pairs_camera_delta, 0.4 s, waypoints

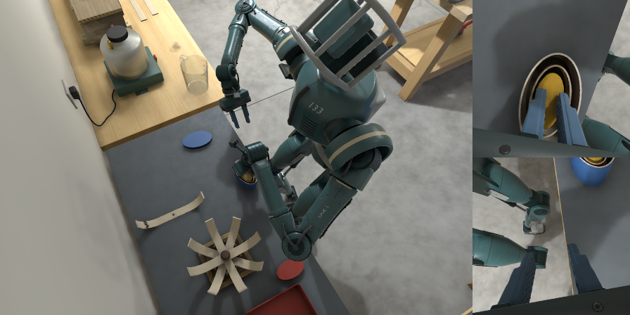R 24 -140 1263, 30 83 46, -85 45 -27, 40. L 33 49 1181, -13 31 94, 84 -48 27, 14. Base. Camera 1093, -1 -51 -86

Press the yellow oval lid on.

L: position x=+2 y=+7 z=+9
